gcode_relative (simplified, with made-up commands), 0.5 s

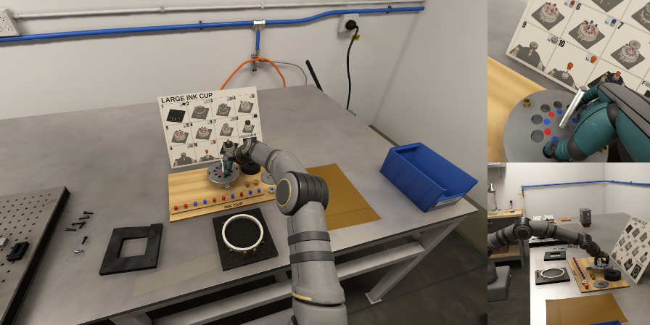R 694 32 42, 0 40 -91, 100 1 0, 31, tips 14 9 105, 13 68 105, 6 37 58. Base. Camera 21 136 660, 73 -21 -65, -27 -96 0

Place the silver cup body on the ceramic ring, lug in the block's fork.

G91 G1 X-0.3 Y0.0 Z15.7 A0.0 B0.0 C0.0 S16.0
M100 (middle) 0.0 0.1 -4.1
